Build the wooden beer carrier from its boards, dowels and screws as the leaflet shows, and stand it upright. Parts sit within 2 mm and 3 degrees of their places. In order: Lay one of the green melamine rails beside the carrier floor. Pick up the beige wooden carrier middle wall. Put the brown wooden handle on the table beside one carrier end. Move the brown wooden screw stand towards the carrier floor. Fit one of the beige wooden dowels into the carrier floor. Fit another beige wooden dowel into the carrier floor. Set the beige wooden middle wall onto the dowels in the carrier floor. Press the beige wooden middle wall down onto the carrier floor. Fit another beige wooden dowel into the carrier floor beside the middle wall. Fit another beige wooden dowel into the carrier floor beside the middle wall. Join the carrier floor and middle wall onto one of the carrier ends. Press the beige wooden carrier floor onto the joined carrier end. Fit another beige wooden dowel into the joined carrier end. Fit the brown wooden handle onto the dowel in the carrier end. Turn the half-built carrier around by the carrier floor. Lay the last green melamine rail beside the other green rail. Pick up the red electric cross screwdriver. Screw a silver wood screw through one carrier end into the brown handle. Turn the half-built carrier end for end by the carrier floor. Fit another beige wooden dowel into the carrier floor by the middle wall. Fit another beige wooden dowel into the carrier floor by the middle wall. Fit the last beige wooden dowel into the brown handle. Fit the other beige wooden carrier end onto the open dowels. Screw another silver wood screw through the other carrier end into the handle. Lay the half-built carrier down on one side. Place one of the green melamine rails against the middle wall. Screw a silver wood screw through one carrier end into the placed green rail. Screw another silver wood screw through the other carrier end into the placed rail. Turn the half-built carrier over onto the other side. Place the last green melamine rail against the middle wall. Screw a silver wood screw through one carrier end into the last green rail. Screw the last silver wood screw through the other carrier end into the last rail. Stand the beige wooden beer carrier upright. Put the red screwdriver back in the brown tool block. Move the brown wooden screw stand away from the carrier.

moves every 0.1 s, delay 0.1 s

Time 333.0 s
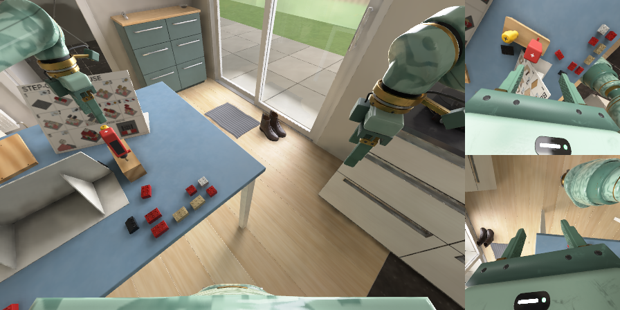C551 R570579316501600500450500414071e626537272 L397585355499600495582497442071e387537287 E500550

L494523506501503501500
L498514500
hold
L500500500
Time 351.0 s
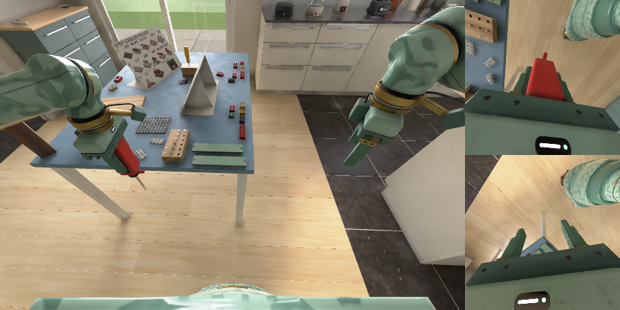C551 R570579316500600500450500414071e626537272 L431593317499600499504499400042e375543273 E500550

B523544514
B525547515
B526549515
B527551515
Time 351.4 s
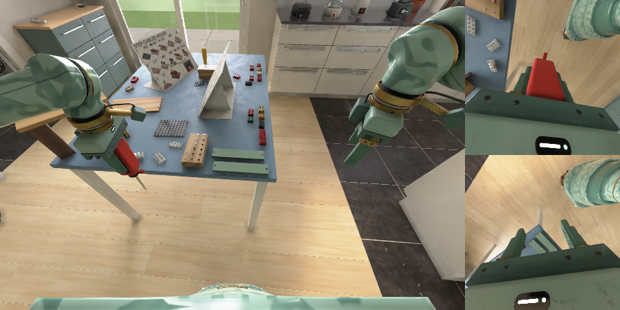C551 R570579316500600500450500414071e623537275 L431593317499600499504499400042e372543274 E500550

B528552516
B529555517
B529555517
B530556517
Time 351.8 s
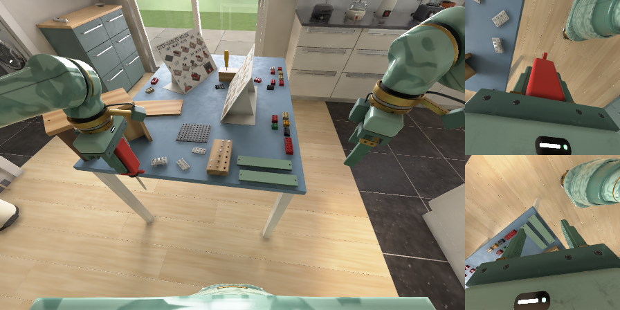C551 R570579316500600500450500414071e623537275 L431593317499600499504499400042e372543274 E500550

B530557517
B530558517
B530558518
B530557518
